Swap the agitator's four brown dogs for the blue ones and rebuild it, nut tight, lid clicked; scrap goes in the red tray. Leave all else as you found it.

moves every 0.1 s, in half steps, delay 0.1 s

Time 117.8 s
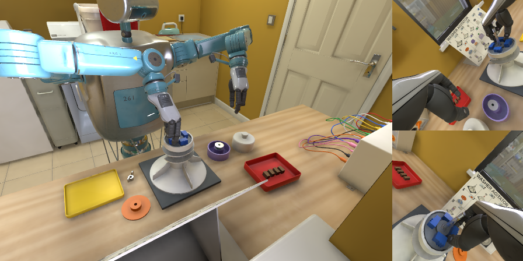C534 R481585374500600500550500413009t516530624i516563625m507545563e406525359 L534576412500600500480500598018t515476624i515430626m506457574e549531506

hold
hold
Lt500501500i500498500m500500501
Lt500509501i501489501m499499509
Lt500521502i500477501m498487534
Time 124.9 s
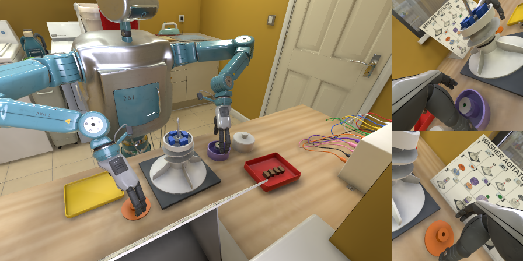C534 R456615340500600500568500427082t515498624i524594626m506595625e368547350 L524612407500600500484500599096t515512623i521394624m504394625e552541493

R505518506t500512500i500489500m500488500 L500544500e502518489
R505522506t500512500i500489500m500488500 L500538500e502520493
R505526504t500503500i499500500m500499500 L500530500e502518496
R502526503t501507500i499498500m500498500 L500514500e500506497
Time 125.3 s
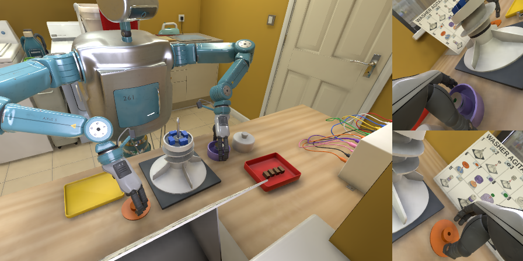C534 R457619342500600500568500427053t515513624i524581626m506581625e370550350 L524621407500600500484500599096t515512623i521394624m504394625e553546491

R501522502t500502500i500497500m500496500
R500514500t500503500i500496500m500495500
Rt500499500i501500500m501500500
Rt500505500i500498500m500499500
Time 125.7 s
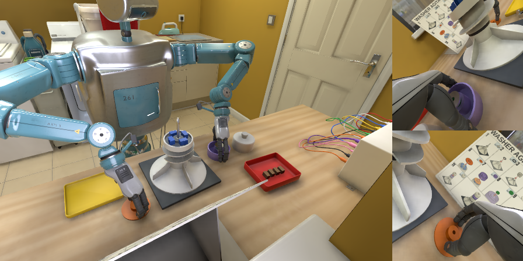C534 R458623342500600500568500427048t515516624i524579626m506578625e371552350 L524622407500600500484500599096t515512623i521394624m504394625e553546491

Rt500501500i500497500m500498500 Lt500492501i500507501m500504500
Rt500504500i500495500m500495500 Lt500490501i500509501m500506500
Rt500504500i500494500m500495500 Lt500491501i500508501m500506500
Ri500494500m500495500 Lt500499500i500506500m500506500
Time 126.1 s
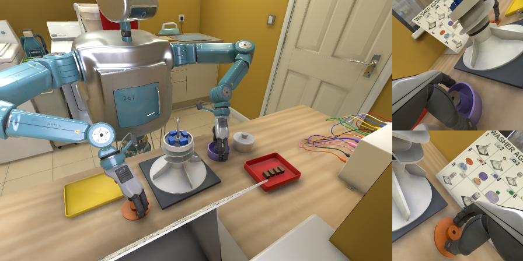C534 R458623342500600500568500427043t515518625i524576626m506576625e371552350 L524622407500600500484500599090t515505624i521401625m504398625e553546491

Rt500504500i500494500m500495500 Li500501500m500506500
Rt500504500i500494500m500495500 Lm500506500
Rt500504500i500494500m500495500 Lt500499501m500506501
Rt500505500i500494500m500495500 Lt500495501i500503501m500501501
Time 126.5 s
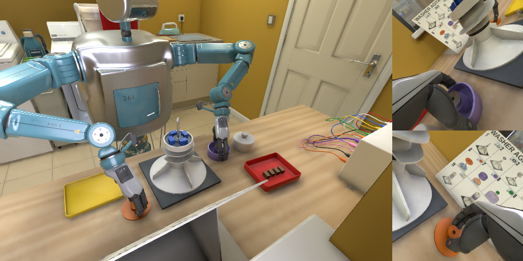C534 R457623342500600500568500427031t515523625i524568626m506570625e371552350 L524622407500600500484500599088t515506624i521403625m504404625e553546491

Rt500505500i500493500m500495500 Lt500491501i500506501m500501500
Rt500500499i500499500m500495500 Lt500486502i500508501m500502500
Rt500502499i500497499m500499500 L500502500t500486502i500509501m500505500
Rt500507498i499496498m500499499
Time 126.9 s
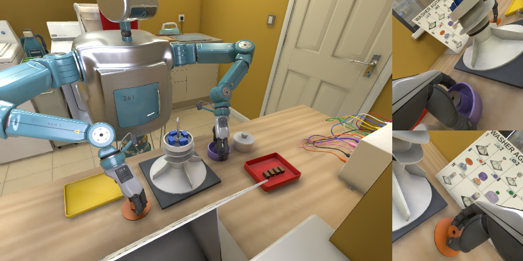C534 R458623342500600500568500427027t515523625i524565626m506565626e371552350 L524622407500600500484500599085t515504624i521404625m504404625e553546491

Rt501512498i499494498m500498499
Rt501511498
Rm500497499
hold
Ri499494499
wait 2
R500488500 L500492500
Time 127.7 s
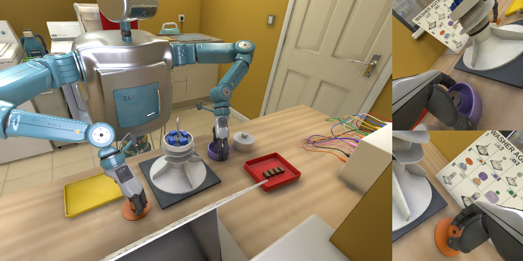C534 R457623342500600500568500427025t515525624i524565626m506565625e371552350 L524622407500600500484500599085t515504624i521404625m504404625e553546491

R500474500 L500480500
R500450500 L500460500
R500428503500498500500e492460503 L500448500
R504410505e491450504 L506436501
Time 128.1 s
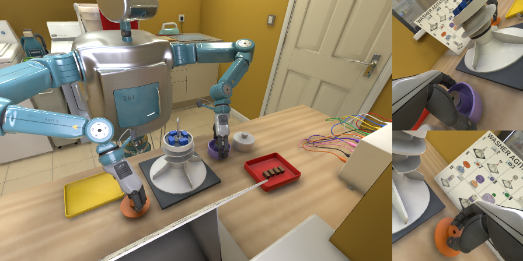C534 R457618342500600500568500427025t515525624i524565626m506565625e370549350 L524618407500600500484500599085t515504624i521404625m504404625e552544492

R504400505500496500500e490448507 L511428504500498500500e494464525
R505394506500494500500e495470506 L518418507e493460530
R506392508e496450511 L523410510500498500500e489464536
R508394511501496502500 L527406512500498500500e489468536
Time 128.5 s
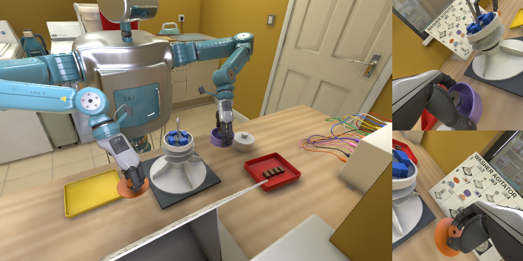C534 R458597343501600500570499429025t515525624i524565626m506565625e368540351 L526603408500600500483500599085t515504624i521404625m504404625e551537497

R515392516500494500500 L528406514500498500500
R526402531500492500500 L526418511500498500500
R537412545500492500500 L522430509500498500500
R549432561500492500500t502510498i499493498m500496498e551450514 L516450508
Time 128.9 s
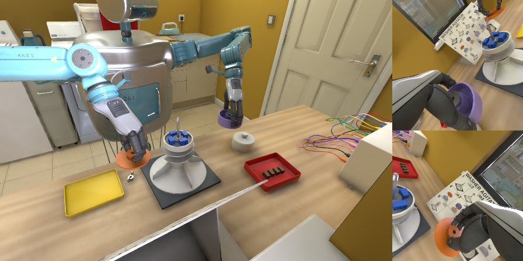C534 R462574347500600500573499432025t515525624i524565626m506565625e370529354 L531583410500600499482500598085t515504624i521404625m504404625e550532504

R560452572500492500500 L511470504500498500500
R565470579500494500500 L506486501
R566484580500496500500
R562494576t502512498
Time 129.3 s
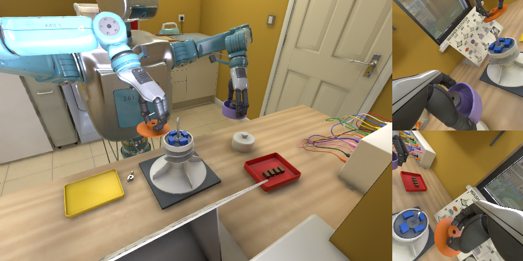C534 R473563362500600500577500436025t515525624i524564626m507565625e384520357 L534576412500600500480500598085t515504624i521404625m504404625e549530506

R555500566e569478525
R539502548
R522502529t501512497
R510500513i499493498
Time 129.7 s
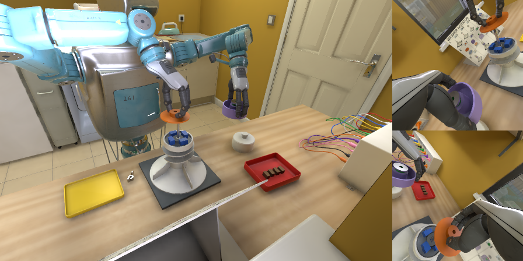C534 R486562377500600500577500437025t516525625i524564626m507565625e400515362 L534576412500600500480500598085t515504624i521404625m504404625e549530506

hold
hold
hold
hold
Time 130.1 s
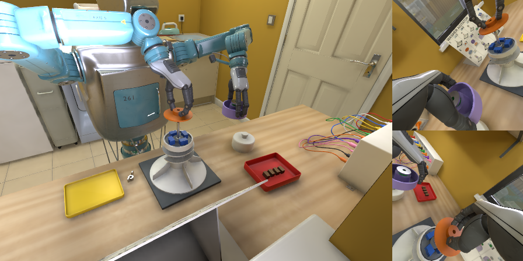C534 R486562378500600500577500437024t516526624i525565626m507565625e400515362 L534576412500600500480500598085t515504624i521404625m504404625e549530506

R500508500504498499500
R501514502506498498500
R500516500
R500516500
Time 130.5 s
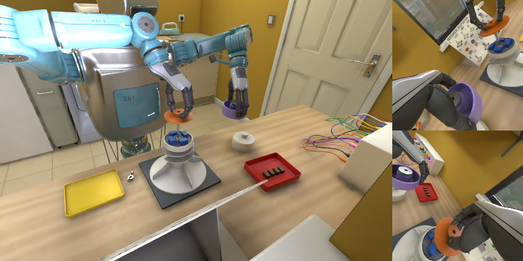C534 R486565378501600502578501438024t516526624i525565626m507565625e400517361 L534576412500600500480500598085t515504624i521404625m504404625e549530506

R500510500
hold
hold
R498508501
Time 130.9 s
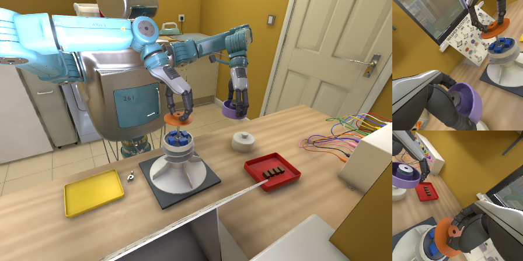C534 R486566378501600502578501437024t515525624i525564626m507565625e400517361 L534576412500600500480500598085t515504624i521404625m504404625e549530506

R498514501
R500516500
R500514500 Lt501488501i498509501m501505500
R500510500
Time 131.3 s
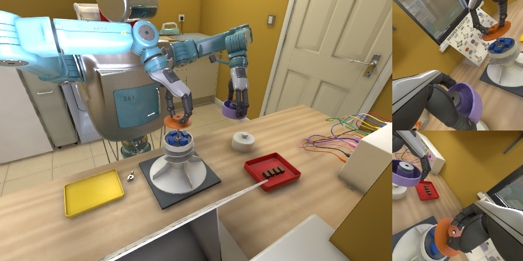C534 R486569378501600502578501437024t515526624i525564626m507565625e400518360 L534576412500600500480500598085t515504624i521404625m504404625e549530506

hold
hold
hold
R501512502
R501524502
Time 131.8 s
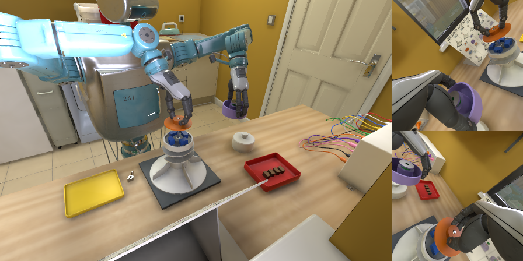C534 R486570378501600502578501437024t515526624i525564626m507565625e400519360 L534576412500600500480500598085t516504624i520404625m504404625e549530506

R500538500
R500544500t503511498m500496499e504512495
R500540500t503510498m500497499
R500528503
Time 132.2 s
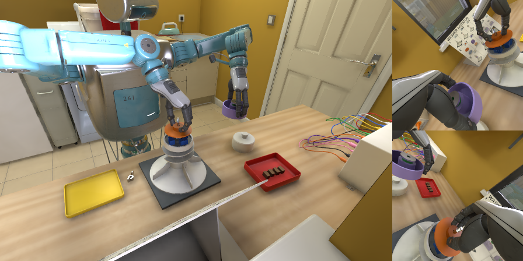C534 R486577378501600503578501437024t515525624i525564626m507565625e401522359 L534576412500600500480500598085t516504624i520404625m504404625e549530506

R501518502
Lt499488501i500509501
Rt502512497i498493498m500496499
hold
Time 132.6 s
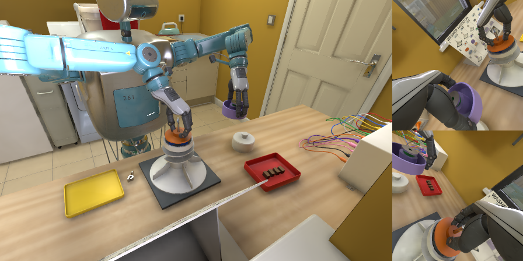C534 R486581378501600502578501437025t515525624i525564626m507565625e401523358 L534576412500600500480500598085t516504624i520404625m504404625e549530506

L500498500
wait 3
Rt501507499i499496499m500498499
Rt500501500i500499500m500499500
Rt500499500i500501500m500501500
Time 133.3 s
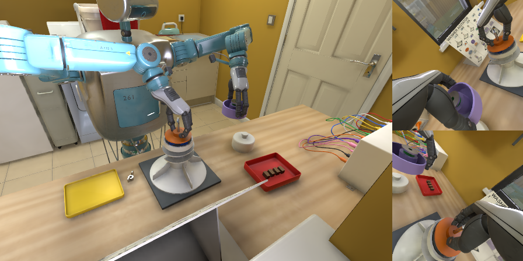C534 R486581378501600502578501437025t515525624i524565626m507565625e401523358 L534576412500600500480500598085t515504624i521404625m505404625e549530506

Rt500499500i500502500m500502500
Rt501498500i500502500m500503500
Rt501498500i500503500m500503500
Rt501493500i500510500m500508500
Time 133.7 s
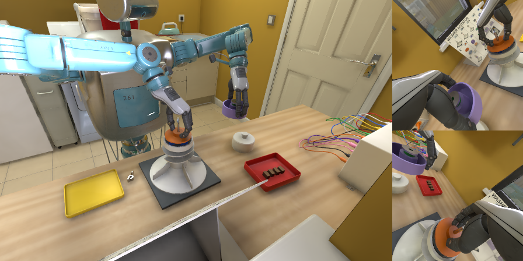C534 R486581378501600502578501437030t515523625i524567626m507568625e401523358 L534576412500600500480500598085t515504624i521404625m505404625e549530506

Rm500508500
Rt500496500
hold
hold
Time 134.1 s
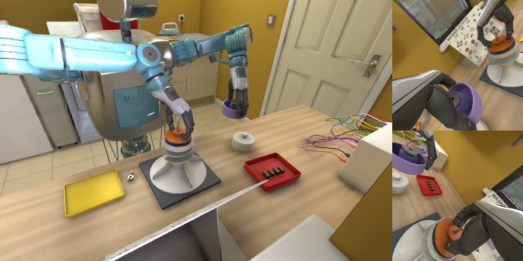C534 R486581378501600502578501437044t515517625i524576626m507576625e402523358 L534576412500600500480500598085t515504624i521404625m505404625e549530506

hold
R498496497
R495488494
R484482482
R469482463 Lt501488502m500504500
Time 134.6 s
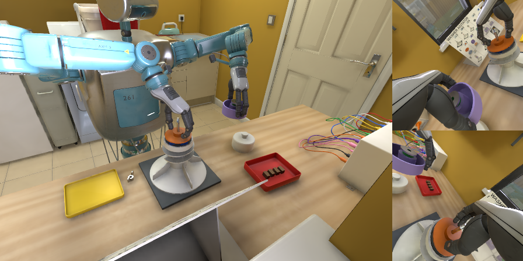C534 R486579377501600502578501437044t515517625i524577626m507576625e401523358 L534576412500600500480500598085t515504624i521404625m505404625e549530506

R452490453
R433502455
R419516469e415514487
R409530486e411516492
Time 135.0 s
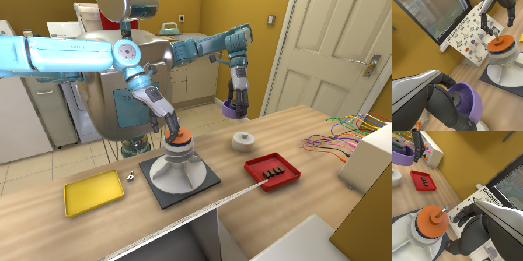C534 R474578368501600502578500437044t515517625i524577626m507576625e388525355 L534576412500600499480500598085t515504624i521404625m504404625e549530506

R407542500 L495496496502500499500
R410550508500494500500 L487492490
R419560509500486500500t500506500i500494499m500495500 L473484481
R437570503498474501500 L452474466500502500500e491464454
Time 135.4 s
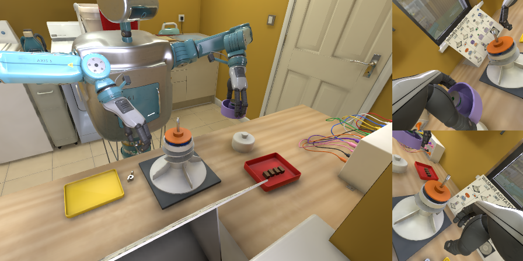C534 R452589368502600502581500441043t515518625i524576626m507575625e364533353 L531574410500600500480500598085t515504624i521404625m504404625e549528503

R456578498498462501500m500495500 L435464454e484452439
R475580497498456501500t500504499m500499500 L423458445500502500500e476446425
R488576494498454501500t500501500m500499500 L416458443501504502500e471448422
R497566492498456501500t500503499m500499500 L415460441e464452419
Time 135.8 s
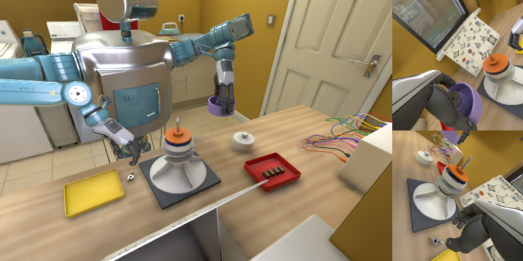C534 R446606367501600501595500469032t516524624i524571625m507571625e353544355 L515566398500600501483499598085t515504624i521404625m504404625e544517488

R499554496498464501500t500506499i500498500m500497499 L414468440500502500500e457458417
R499536496498478501500t500499500i500499500m500499500 L410478438e451462416
R500518497497488500500 L411488439e448470419
R500506500m500501501 L419496446e450478427
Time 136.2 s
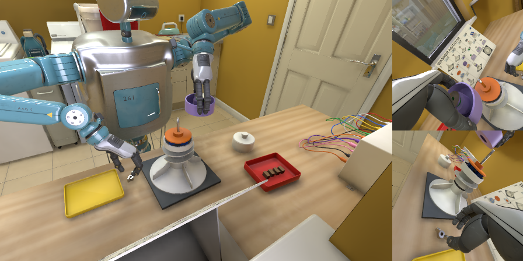C534 R446614367500600500599500486028t516526624i524570625m507569625e353546354 L498561387500600501483499599085t515504624i521404625m504404625e536510474

R500502500500498500500 L436502456e458488441
L457502470e471494462
L477502483e484498479
hold
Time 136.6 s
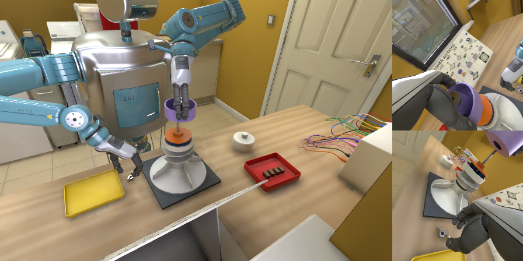C534 R446615367500600500599500488032t515523624i524570625m507570626e353547354 L486561378500600501483499599085t515504624i521404625m504404625e527507461

L497498500
hold
hold
hold
L500506497
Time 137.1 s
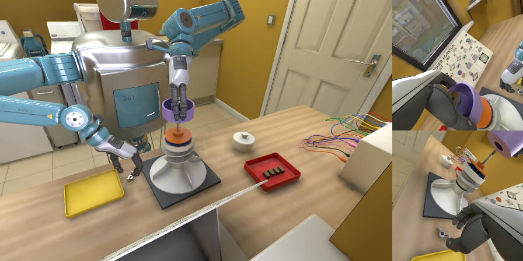C534 R446615367500600500599500488032t515523624i524570625m507570626e353547354 L485561378500600501483499599085t515504624i521404625m504404625e526507460

L499514496
L499522496
L500526500
L500526500
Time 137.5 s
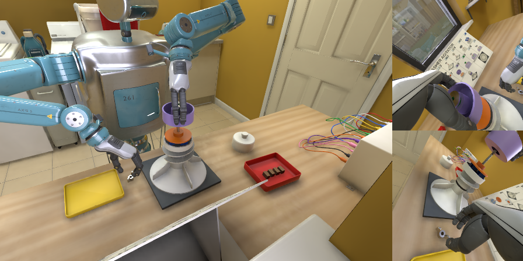C534 R446615367500600500599500488032t515523624i524570625m507570626e353547354 L485565377500600501483499599085t515504624i521404625m504404625e526508459

L500520500
L500510500
hold
hold
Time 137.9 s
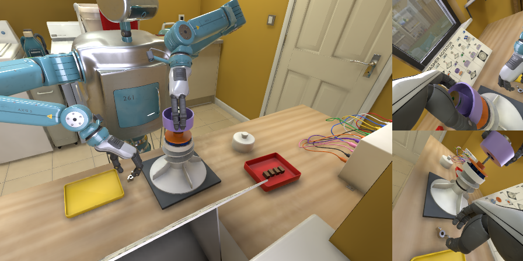C534 R446614367500600500599500488032t515523624i524570625m507570626e353547354 L485568377500600501483499599085t516504624i521404625m504404625e527509458

L500508500
L500516500
L501520502
L501518502
L501516502500500500500t499488501
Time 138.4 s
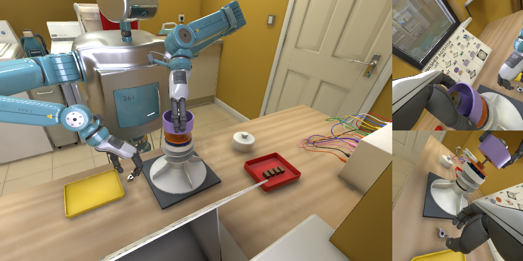C534 R446614367500600499599500488032t515523624i524570625m507570626e353547354 L485570377500600500484500599085t516504624i521404625m504404625e528510458

L500506500
hold
hold
L500506500e496498498
